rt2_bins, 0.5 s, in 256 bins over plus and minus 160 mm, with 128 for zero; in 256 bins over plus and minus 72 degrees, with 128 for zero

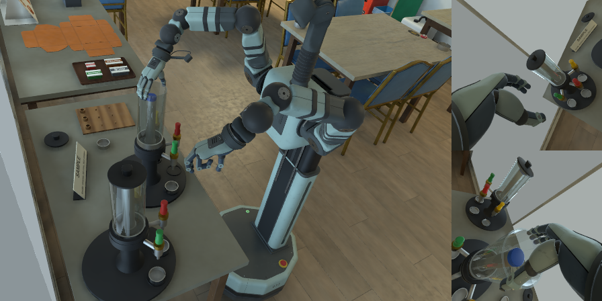R 531 -196 1200, -1 0 -100, 86 51 -1, 81, tips 13 -18 100, 18 90 103, 4 89 106, -10 86 104. L 571 275 1286, -1 0 -100, -93 37 1, 55, tips 13 -5 104, 20 -73 105, 6 -73 106, -8 -34 55. Base. Camera 929 827 1939, -45 -60 -66, -87 47 16

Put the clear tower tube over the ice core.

0 129 128 128 128 128 128 2 128 128 128 128 128 128 128 128 128 128 128 128 128 128 128 128 128 128 79 128 128 128 128 128 128 128 128 128 128 128 128 128 128 128
